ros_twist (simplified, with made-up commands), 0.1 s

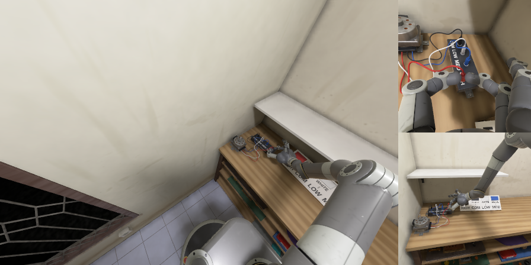R 748 288 95, 40 75 -53, 91 -37 18, 6, tips 0 -18 158, 30 95 176, 0 11 161, -30 95 176. Base. Camera -13 216 953, 38 49 -78, 79 -61 0

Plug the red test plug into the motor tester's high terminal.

twist: {linear: {x: 0.078, y: 0.029, z: 0.005}, angular: {x: 0.12, y: 0.60, z: -0.46}}
gripper: {position: 0.000}
thumb: {thumb_x: 0.000, thumb_y: 0.000, thumb_z: 0.000}
index: {index_x: 0.000, index_y: 0.000, index_z: 0.000}
middle: {middle_x: 0.000, middle_y: 0.000, middle_z: 0.000}
ring: {ring_x: 0.000, ring_y: 0.000, ring_z: 0.000}
cmd_vel: {linear: {x: 0.000, y: 0.000}, angular: {z: 0.00}}
